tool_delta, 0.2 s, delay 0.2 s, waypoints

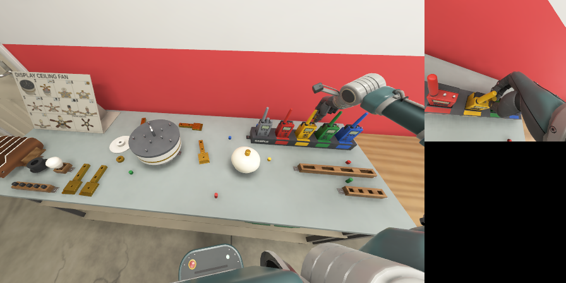R 462 418 481, 0 100 0, 41 0 91, 5, tips 15 35 124, 24 55 126, 5 55 125, -10 43 56, -22 42 51. Base. Head -9 50. Camera 1384, 0 77 64, 100 0 0

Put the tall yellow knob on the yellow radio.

R500500499501500502495t501512496i498491497m500494497r500500500l501499501 B500500500
